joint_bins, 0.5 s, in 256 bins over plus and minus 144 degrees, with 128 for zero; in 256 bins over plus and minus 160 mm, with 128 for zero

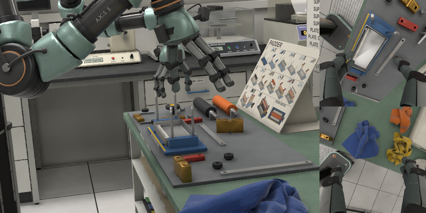R joints 11 18 120 23 -111 57, 489 -279 1136, 31 7 -95, 67 -72 17, 126, tips 0 -75 146, 12 74 147, -12 74 147. L joints -10 37 110 36 -96 -123, 371 383 989, 0 1 -100, 70 71 0, 92, tips 0 58 146, 12 -51 146, -12 -52 147. Torso joints 924. Base. Camera 552 -1286 1332, -13 96 -23, 99 12 -5

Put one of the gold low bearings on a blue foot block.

128 128 128 128 128 128 255 128 128 128 128 128 128 128 128 128 128 143 116 143 138 151 116 128 117 129 128 141 128 128 142 128 128 128 128 128
